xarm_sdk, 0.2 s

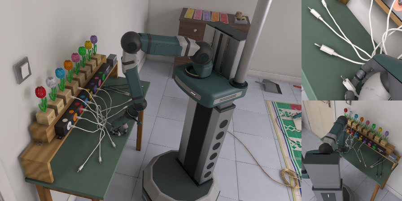R 434 -134 -4, 1 -1 -100, 93 -36 1, 1, tips 17 34 106, 19 56 107, 6 44 68. Base. Camera 877 855 1040, -44 -68 -59, -86 50 7
arm.set_servo_cartesian([434.2, -133.9, -4.4, 179.4, 0.4, 68.7])
arm.set_gripper_position(10)
arm.move_thumb(17.5, 33.8, 105.7)
arm.move_index(18.6, 56.1, 107.4)
arm.move_middle(6.1, 43.6, 68.3)
base.move(0.0, 0.0, 0.0)

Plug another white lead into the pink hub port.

arm.set_servo_cartesian([432.9, -137.7, -5.1, 179.2, -10.2, 53.7])
arm.set_gripper_position(0)
arm.move_thumb(17.6, 34.3, 105.0)
arm.move_index(18.6, 54.3, 106.7)
arm.move_middle(6.0, 43.6, 68.8)
